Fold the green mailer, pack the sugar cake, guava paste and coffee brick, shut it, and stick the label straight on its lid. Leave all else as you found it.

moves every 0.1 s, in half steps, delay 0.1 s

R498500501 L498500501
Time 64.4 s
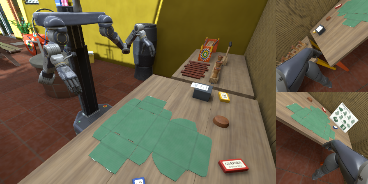C532 R403604424500600500578500438096t515488623i521606624m504606625r487607622l472604602e336609464 L519590556500600500422500562096t515512623i521394624m504394625r487393622l472396602e465594615

Lm500502500
Li498500500m500519499r500511501l500502501
Li496500500m500544485r500542494l502524507
Li495500500m502554462r502563467l506554496
Lm502539457r503549448l507560467
Li498500500m502516471l504536455
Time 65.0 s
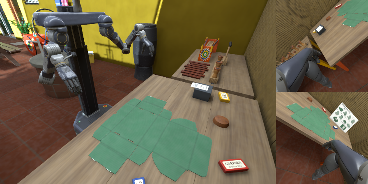C532 R403604424500600500578500438096t515488623i521606624m504606625r487607622l472604602e336609464 L519590556500600500422500562079t515512623i517394624m504441607r488440612l475426609e465594615

Ll501509467
Lm500501494r500500496l500499486
Lm500500495r500499495l501500495
Rm500498500 Ll501499497
Ri498500500m500481499r500489501l500498501
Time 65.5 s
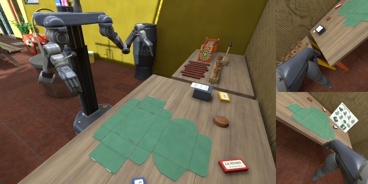C532 R403604424500600500578500438096t515488623i521606624m504606625r487607622l472604602e336609464 L519590556500600500422500562072t515512623i515394624m506457575r490461569l479462561e465594615

Ri496500500m500456485r500458494l502476507
Ri495500500m502446462r502437467l506446496
Rm502461457r503452448l507440467
Ri498500500m502484471l505464455
Rl501491467
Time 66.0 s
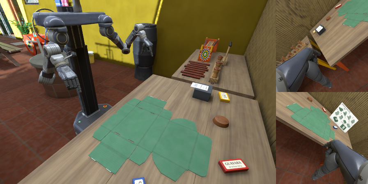C532 R403604424500600500578500438073t515488623i516604624m506547590r489542589l477547595e336609464 L519590556500600500422500562072t515512623i515394624m506457574r490460566l479461560e465594615

Rm500499494l500501486
Rt500501500i500499500m500500495r500500495l500501495 Lt500499500i500501500
Rt500509501i500491501l500501497 Lt500491502i500509502
Rt500514501i500488501 Lt500487501i500512501
Rt500514499i500485495 Lt500486499i500515496
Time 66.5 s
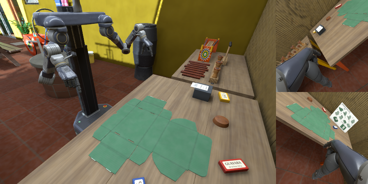C532 R403604424500600500578500438062t515494624i515599625m506543574r490540566l478539560e336609464 L519590556500600500422500562063t515507624i515401625m506457574r490460566l479461560e465594615

Rt500512493i500486488 Lt500489494i500512491
Rt500513485i500488484 Lt500489488i501512483
Rt501513491i500495499 Lt501489489i500505495
Rt500515496i501488497m500500498r500501498l501500498 Lt500489498i500509499m500500499r500500498l500500499
Rt500501494i500499495m500500501r500501500l501500500 Lt500499496i500502496m500500501r499500500l499500500
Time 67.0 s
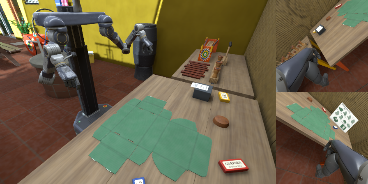C532 R403604424500600500578500438031t516515613i515580612m506543574r490540566l478539560e336609464 L519590556500600500422500562034t516487614i516420612m506457574r490460566l479461560e465594615

Rt500505496i501493496m500500499r500500499l500500499 Lt500495496i501505497m500500499r500500499l500500499
Rt502515492i503486493m500500497r500500497l500500498 Lt501485493i502513496m500500497r500499498l500500498
Rt500495498i500504498m500500501r500500501l500500501 Lt500501496i500497498m500500501r500500501l501500501
Rm500500502 Lt500498496i500502495m500500501r500500501l501500500
Rt499488501 Lt500509499i499491499m500500502r500500502l500500501
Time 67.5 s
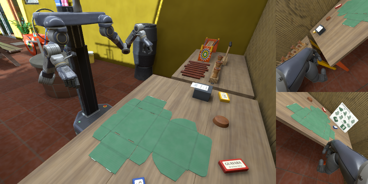C532 R403604424500600500578500438012t517528606i518567606m506543572r490540564l479539558e336609464 L519590556500600500422500562016t516475608i517431609m506457572r490460564l479461558e465594615

Lt500506500
Ll500500501
hold
hold
B500499500
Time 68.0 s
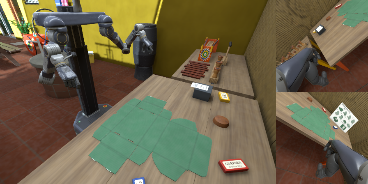C532 R403604424500600500578500438030t516516607i516578607m506543574r490540566l479539560e336609464 L519590556500600500422500562030t516484607i516422608m506457574r490460566l479461560e465594615

B503494502
B507484504
B512473507
B516464509
B520456511
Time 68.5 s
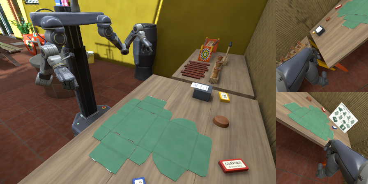C532 R403604415500600500579500439030t516516607i516578607m506543574r490540566l479539560e335609457 L516590550500600500421500561030t516484607i516422608m506457574r490460566l479461560e462594609

B523449513
B525445514
B526443514
B526442515
B525444515
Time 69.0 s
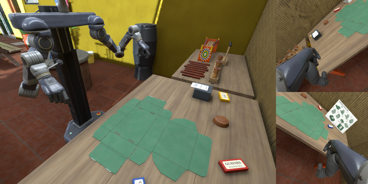C532 R402604381500600500583500444030t516516607i516578607m506543574r490540566l479539560e332609416 L507590522500600500417500556030t516484607i516422608m506457574r490460566l479461560e449594577

B524447513
B521452512
B518459511
B514468508
B510477505
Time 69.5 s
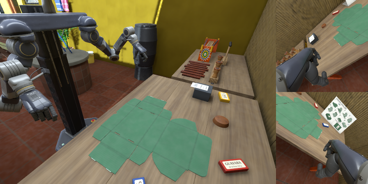C532 R402604357500600500585500447030t516516607i516578607m506543574r490540566l479539560e332609392 L502590502500600500415500553030t516484607i516422608m506457574r490460566l479461560e442594557

B506487503
hold
hold
hold
hold
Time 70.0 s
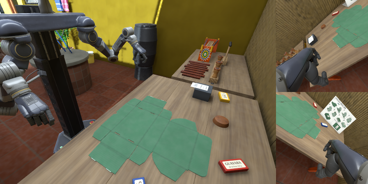C532 R403604353500600500585500448030t516516607i516578607m506543574r490540566l479539560e331609384 L501590499500600500415500552030t516484607i516422608m506457574r490460566l479461560e441594550

hold
hold
hold
R532508495501498502500 L514514473501502502500
R564520486 L531530443503504503500
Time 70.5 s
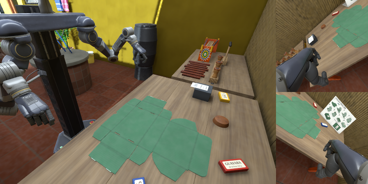C532 R403604352500600500586500448030t516516607i516578607m506543574r490540566l479539560e331609384 L502591498500600500415500552030t516484607i516422608m506457574r490460566l479461560e441594550

R583528481501496504500 L540540426503504503500
R590528481501494504500 L542544422503504503500
R593526481503496503500e547474444 L543544420503504503500
R593526481503496503500e552472447 L542544419501504502500
R593528478501496502500e556474454 L542544419501504502500
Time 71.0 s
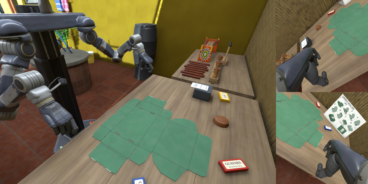C532 R428612347495600502588506452030t516516607i516578607m506543574r490540566l479539560e342604370 L513602477495600503417495556030t516484607i516422608m506457574r490460566l479461560e452593541

R593528478501496502500e561474461 L543544420503504503500
R593528481501496502500e566472467 L543542420501504502500
R593526481501496502500e569470474 L542542419501504502500
R593526481501496502500e573468479 L542542419501504502500
R593528481501496502500e575466485 L543542420501504502500
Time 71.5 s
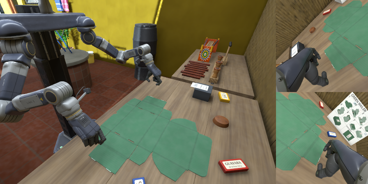C532 R457620341491599505589510457030t516516607i516578607m506543574r490540566l479539560e365593358 L527616452492599506420490559030t516484607i516422608m506457574r490460566l479461560e466588524

R592528479500496503500e580464491 L543544420501506502500
R590526481501496502500e583460497 L543542420501506502500
R583524481501496502500 L540538426501504502500
R570520484501496502500 L535532438501502502500
R541510493 L518518465
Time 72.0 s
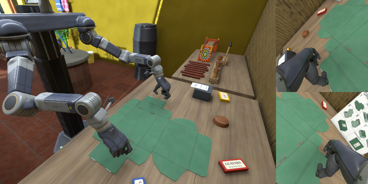C532 R479627337487599506591514460030t516516607i516578607m506543574r490540566l479539560e383584357 L537627433489599509423486562030t516484607i516422608m506457574r490460566l479461560e474583507

L505502491
hold
hold
hold
hold
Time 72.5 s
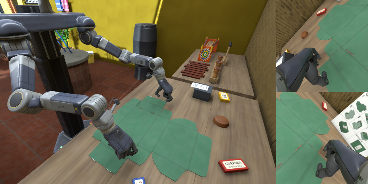C532 R482628336487599506591514461030t516516607i516578607m506543574r490540566l479539560e388582358 L539628430489599509423486562030t516484607i516422608m506457574r490460566l479461560e475581502

R498528491 L496528493
R496552485 L497552487
R498552488 L497550487
R499538493 L496536493
R497524497 L497526497
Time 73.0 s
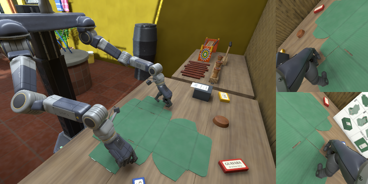C532 R482638333487599506591514461030t516516607i516578607m506543574r490540566l479539560e389584360 L539637427489599509423486562030t516484607i516422608m506457574r490460566l479461560e473583499

R497516500 L498518501
R497510503
R497506503 L497506503
Ri499501502
hold
R497506505
R496506514 L487504497e501498504
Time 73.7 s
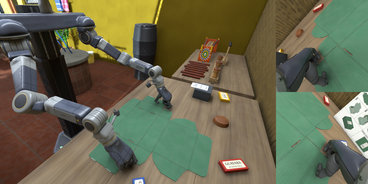C532 R482640333488599505591513461029t516516607i516578607m506543574r490540566l479539560e389585361 L539640427490599508423487562030t516484607i516422607m506457574r490460566l479461560e472584498

R496506524 L478504492
R494500518 L481500495i500499501
R494496505i499502502 L489494499
R494492499 L493490498i500499501
R493488498 L495486497
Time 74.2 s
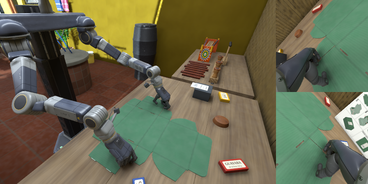C532 R482640336488599506591514461030t516516607i516579608m506543574r490540566l479539560e388586361 L536640426489599509423486562030t516484607i516421608m506457574r490460566l479461560e472584499

R496490498i500499500
Ri500499499 Li500501500
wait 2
L498498501i500500499
hold
R497498503 L497498503
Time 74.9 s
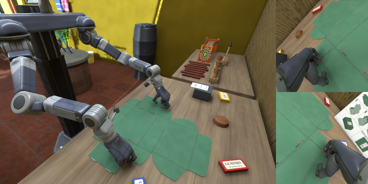C532 R481638335487599506591514461030t516516607i516579608m506543574r490540566l479539560e388586360 L535638425489599509423486562030t516484607i516422608m506457574r490460566l479461560e473584499

L497498503
L497498503
hold
R498498501
hold
B496500500
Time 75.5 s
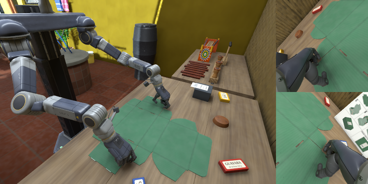C532 R481638336487599506591514461030t516516607i516579608m506543574r490540566l479539560e387586360 L535638426489599509423486562030t516484607i516422607m506457574r490460566l479461560e472584499

B486501500
B472502499
B459502499
B449503499
B444503499
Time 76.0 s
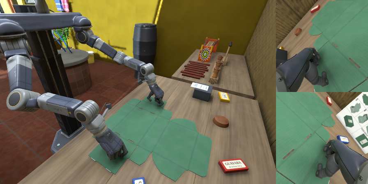C532 R469638343487599506591514461030t516516607i516579608m506543574r490540566l479539560e377586367 L523638433489599509423486563030t516484607i516422607m506457574r490460566l479461560e463584506

B444503499
B449503499
B458503499
B469502499
B483501500
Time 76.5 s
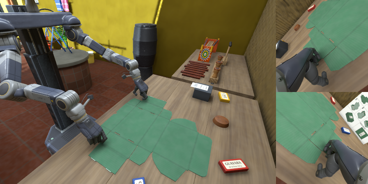C532 R444638360487599506591514460030t516516607i516579608m506543574r490540566l479539560e351586385 L499638449489599509424486563030t516484607i516422607m506457574r490460566l479461560e437584523

hold
hold
hold
hold
hold
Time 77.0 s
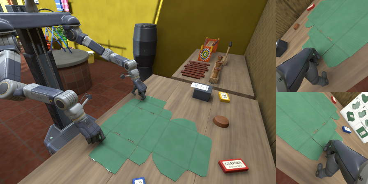C532 R444638360487599506591514460030t516516607i516579608m506543574r490540566l479539560e350586386 L499638449489599509424486563030t516484607i516422607m506457574r490460566l479461560e436584524

hold
hold
hold
hold
hold
R493508504 L494510502
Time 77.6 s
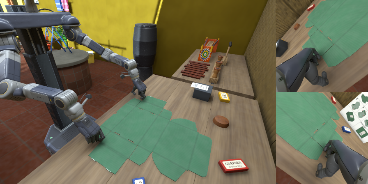C532 R444638360487599506591514460030t516516607i516579608m506543574r490540566l479539560e350586386 L498638450489599509423486563030t516484607i516422607m506457574r490460566l479461560e436584524

R487518506 L490520503
R488514507 L488514507
R488510507 L489504509i500500501
R491510505i500499501 L492504506
hold
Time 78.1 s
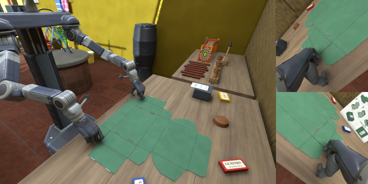C532 R442639361488599505591513460030t516516607i516579607m506543574r490540566l479539560e348588386 L496640451490599508423487563030t516484607i516422607m506457574r490460566l479461560e435587526

hold
R495480491500498503500i500499502 L506474508
R495450484500494503500 L514444511500504500500
R494420489499486498500 L509420511499514498500
R488410502500478497500i500500499 L493410511497522497500
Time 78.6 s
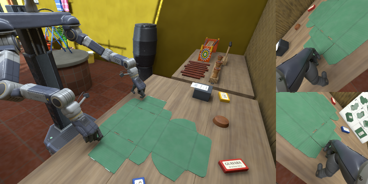C532 R442634359487599505592513462030t516516607i516578608m506543574r490540566l479539560e348586384 L498634452490599509424487564030t516484607i516422608m506457574r490460566l479461560e436585527

R485406507499474496500e490470475 L488406510497526497500e516470523
R486408509499474496500 L486408509497526497500e518466519
R488418507500476497500 L488416507496524498500e516470513
R489430506500480497500 L489430506497520500500e512474508
R494458505500488497500 L493460504500512500500
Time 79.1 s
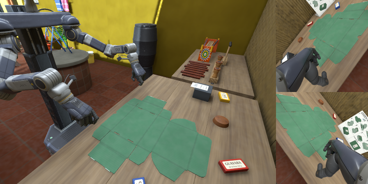C532 R439610360490600501598510484030t516516607i516578607m506543574r490540566l479539560e345579378 L496610454495600507440491580030t516484607i516422608m506457574r490460566l479461560e440577532

L497486503500504500500
L498498501
hold
hold
hold
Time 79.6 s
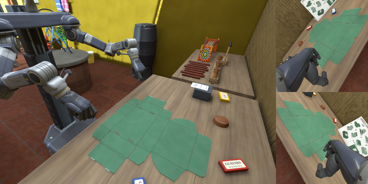C532 R438605361492600501599508489030t516516607i516578607m506543574r490540566l479539560e345577377 L495605455495600508445491583030t516484607i516422608m506457574r490460566l479461560e441575533

R496504501 L498504501
R497514500e500514500 L498514501e500514500
R498528501e503530500 L498528501e500530500
R498542501e503540500 L498542501e499542498
R498550501e500544503 L498550501e497546500
R498546501e501542502 L497546500e499542498
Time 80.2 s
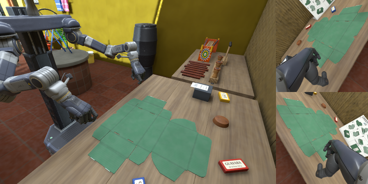C532 R438613361491600501599509489030t516516607i516578607m506543574r490540566l479539560e345586377 L495613455495600507445491583030t516484607i516422608m506457574r490460566l479461560e441584533

R498538501e503538500 L498538501e500538500
R498534501e503536500 L498534501e502538499
R498536501e503536500 L498536501e502538499
R498536501e503536500 L497538500e502538499
R498538501e503538500 L498538501e500540500
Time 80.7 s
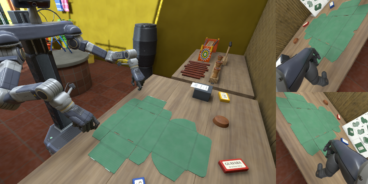C532 R438624361491600501599509489030t516516607i516578607m506543574r490540566l479539560e345596378 L495624455495600508445491583030t516484607i516422608m506457574r490460566l479461560e441595533

R498534501e503538500 L498534501e502538499
R498524501e503532497 L498526501e503534497
R498510501
hold
hold
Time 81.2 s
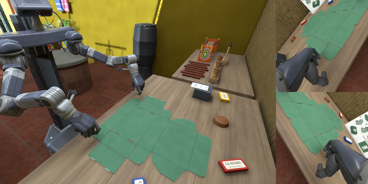C532 R438631361492600501599509489030t516516607i516578607m506543574r490540566l479539560e345603377 L495631455495600507445491583030t516484607i516422608m506457574r490460566l479461560e441601533

hold
hold
R475484520499502498500 L472484513499498498500
R450464543500504497500 L442464527496496498500
R438450556499504496500 L425452535496496498500
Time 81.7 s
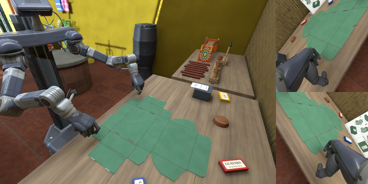C532 R436630362492600501599508488030t516516607i516578607m506543574r490540566l479539560e343604377 L493629455495600507444491583030t516484607i516422608m506457574r490460566l479461560e440602534

R434448562499504496500 L420448537497496497500e487512544
R433450563500506497500 L417450537496496498500e487508541
R431450561500506497500 L417450537497496500500e488506536
R431448561500504497500 L417448537497496500500e492502528
R431448561502504496500 L418448536496496498500e493500524
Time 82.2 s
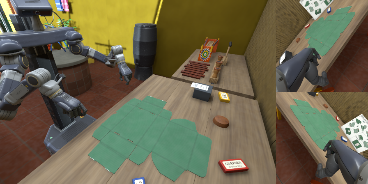C532 R418616379497600500599503483030t516516607i516578607m506543574r490540566l479539560e332609377 L471616465498600503441497580030t516484607i516422608m506457574r490460566l479461560e436606547

R438452556500504497500 L424452534497496500500e497496518
R447460549500504497500e484480487 L436460529499496498500e500492513
R469476528e486480486 L460478517500498500500
R488492510
R498500501501500502500
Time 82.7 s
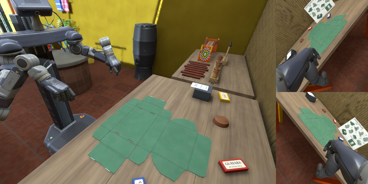C532 R404605392501600500598499480030t516516607i516578607m506543574r490540566l479539560e327607374 L453604473501600500438501578030t516484607i516422608m506457574r490460566l479461560e435606551

R500500500
B501500500
B507500500
B517499500
B529498501
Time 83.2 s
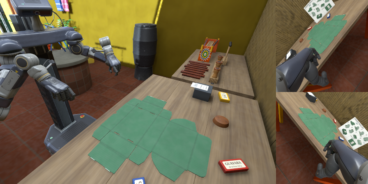C532 R404604392500600500598500480030t516516607i516578607m506543574r490540566l479539560e328607374 L454604473500600500438500578030t516484607i516422608m506457574r490460566l479461560e436605550

L503502497 B540498501
B547498501
B550498501
B549498501
B545498501
